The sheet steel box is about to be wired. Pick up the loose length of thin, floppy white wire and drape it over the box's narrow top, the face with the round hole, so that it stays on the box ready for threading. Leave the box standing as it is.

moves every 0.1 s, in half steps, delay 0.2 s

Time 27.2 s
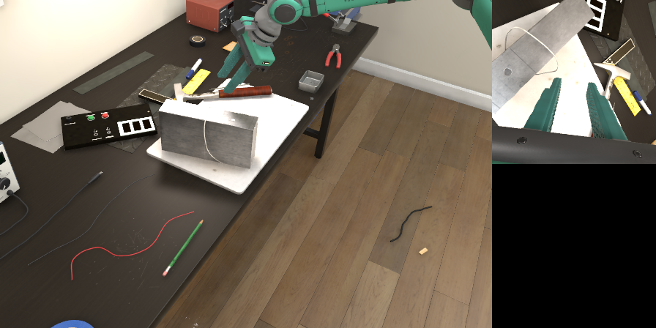C542 R494662502456588520464462585039e616576471

R530436475
R517462486
hold
hold
hold
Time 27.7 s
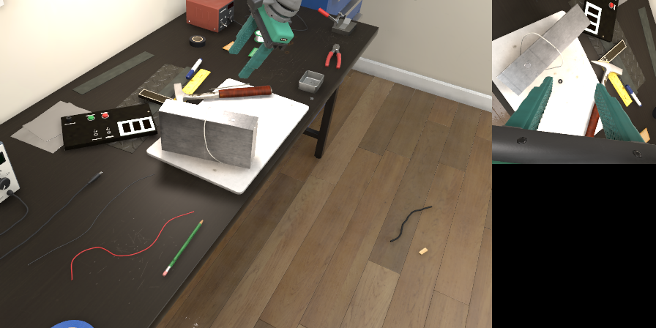C542 R501646496456587520464462585064e626563467

hold
hold
hold
hold
hold
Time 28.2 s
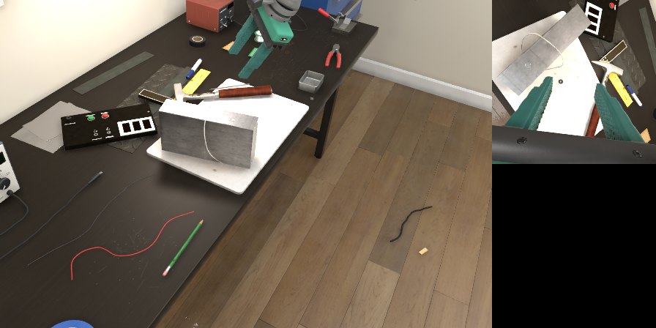C542 R501646496456588520464462586064e626563467

hold
hold
hold
hold
hold
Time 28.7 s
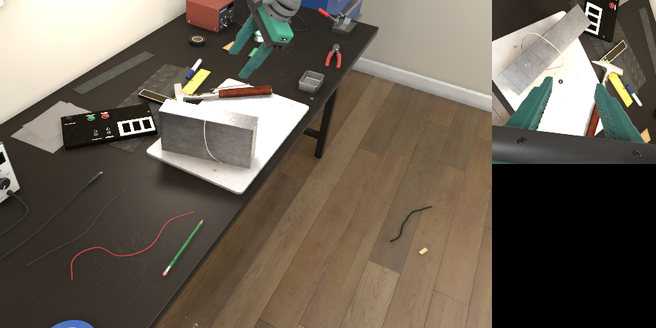C542 R501646496456588520464462586064e626563467

done
